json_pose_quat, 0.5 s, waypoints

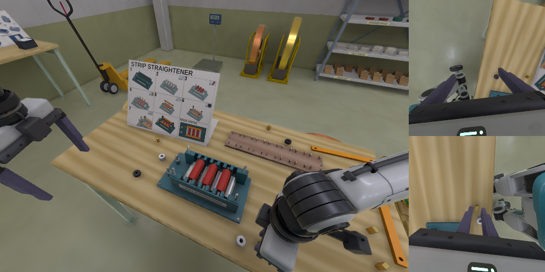R 247 -130 50, 0 0 -100, -89 47 0, 25. L 332 375 179, 0 0 -100, 100 0 0, 128. Base. Camera 150 8 518, 70 7 -72, 10 -100 0
{"right": {"position": [0.247, -0.130, 0.050], "rotation": [0.000, 0.517, -0.856, 0.001], "gripper": 0.025}, "left": {"position": [0.332, 0.375, 0.179], "rotation": [0.001, 0.705, 0.709, 0.001], "gripper": 0.128}, "base": [0.000, 0.000, 0.000]}

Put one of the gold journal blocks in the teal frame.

{"right": {"position": [0.246, -0.130, 0.025], "rotation": [0.002, 0.540, -0.841, 0.001]}}
